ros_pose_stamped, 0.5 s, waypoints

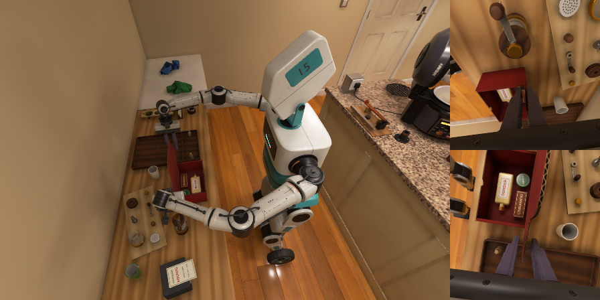R 633 -209 184, -1 20 -98, 100 6 0, 26. L 613 111 161, 3 -51 -86, 100 6 0, 11. Base. Camera 399 682 1090, -5 -68 -73, -99 11 -3
right_pose: {position: {x: 0.6330, y: -0.2093, z: 0.1839}, orientation: {x: -0.682, y: -0.724, z: -0.070, w: 0.076}}
right_gripper: {position: 0.0258}
left_pose: {position: {x: 0.6131, y: 0.1110, z: 0.1607}, orientation: {x: 0.661, y: 0.702, z: -0.184, w: 0.192}}
left_gripper: {position: 0.0111}
base: {forward: 0.0000, left: 0.0000, turn_left: 0.000}

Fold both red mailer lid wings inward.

right_pose: {position: {x: 0.6307, y: -0.2093, z: 0.1837}, orientation: {x: -0.700, y: -0.706, z: -0.071, w: 0.074}}
right_gripper: {position: 0.0000}
left_pose: {position: {x: 0.6101, y: 0.1109, z: 0.1599}, orientation: {x: 0.641, y: 0.720, z: -0.178, w: 0.197}}
left_gripper: {position: 0.0000}
